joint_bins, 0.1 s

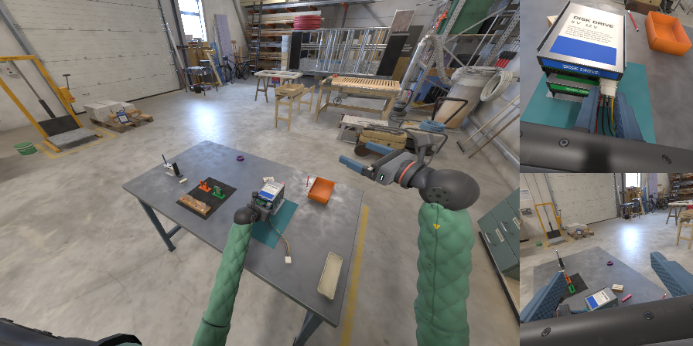R joints 18 22 3 142 -125 68 -9, 640 -194 504, 75 65 -7, 66 -75 10, 110. L joints -1 -4 -7 117 13 -59 162, 735 87 96, 80 -33 -50, -38 -93 0, 20. Torso joints 853. Camera 145 11 775, 78 15 -61, 18 -98 0

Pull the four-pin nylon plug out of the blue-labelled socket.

128 128 128 128 128 128 128 255 127 126 128 128 124 129 129 0 128
